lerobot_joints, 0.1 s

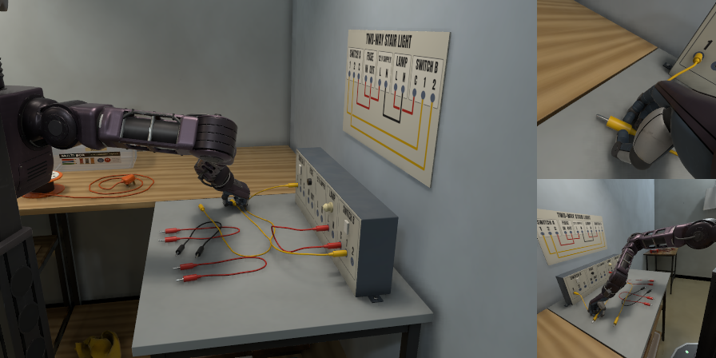R joints -3 88 -28 113 -155 49 -59, 427 -430 800, 31 21 -93, 55 -83 0, 3, tips 15 26 90, 15 48 92, 5 36 62, -8 34 55, -18 33 50. Torso joints 602. Base. Camera -782 -731 1309, 93 15 -32, 16 -99 0
{"j1.pos": -3.4, "j2.pos": 88.3, "j3.pos": -27.9, "j4.pos": 113.3, "j5.pos": -154.7, "j6.pos": 48.6, "j7.pos": -59.2, "grip.pos": 4, "thumb_x.pos": 14.5, "thumb_y.pos": 26.4, "thumb_z.pos": 90.5, "index_x.pos": 15.5, "index_y.pos": 47.8, "index_z.pos": 91.9, "middle_x.pos": 5.3, "middle_y.pos": 36.2, "middle_z.pos": 62.1, "ring_x.pos": -8.2, "ring_y.pos": 33.6, "ring_z.pos": 55.3, "little_x.pos": -18.1, "little_y.pos": 32.8, "little_z.pos": 49.7, "t1.pos": 602.4, "forward.pos": 0.0, "left.pos": 0.0, "turn_left.pos": 0.0}

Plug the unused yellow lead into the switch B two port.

{"j1.pos": -3.4, "j2.pos": 88.4, "j3.pos": -27.9, "j4.pos": 113.4, "j5.pos": -154.6, "j6.pos": 48.6, "j7.pos": -59.1, "grip.pos": 0, "thumb_x.pos": 16.5, "thumb_y.pos": 44.0, "thumb_z.pos": 81.5, "index_x.pos": 19.0, "index_y.pos": 31.2, "index_z.pos": 80.9, "middle_x.pos": 5.3, "middle_y.pos": 36.2, "middle_z.pos": 59.6, "ring_x.pos": -8.2, "ring_y.pos": 33.6, "ring_z.pos": 53.1, "little_x.pos": -17.6, "little_y.pos": 32.8, "little_z.pos": 47.7, "t1.pos": 602.4, "forward.pos": 0.0, "left.pos": -0.1, "turn_left.pos": 0.0}
